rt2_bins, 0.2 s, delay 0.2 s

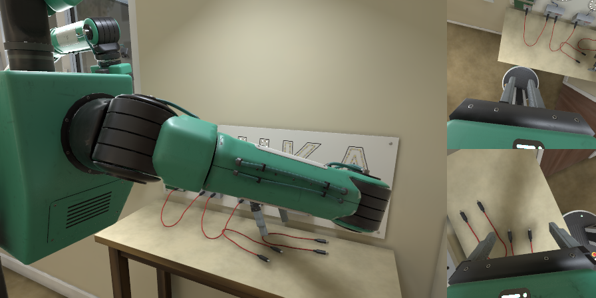R 518 -303 119, -9 -38 -92, -99 14 4, 110. L 337 132 463, 20 4 -98, 15 -99 -1, 26. Camera -210 -586 532, 82 52 -23, 54 -84 0

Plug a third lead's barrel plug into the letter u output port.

0 128 128 128 126 126 129 0 128 128 128 128 128 128 195
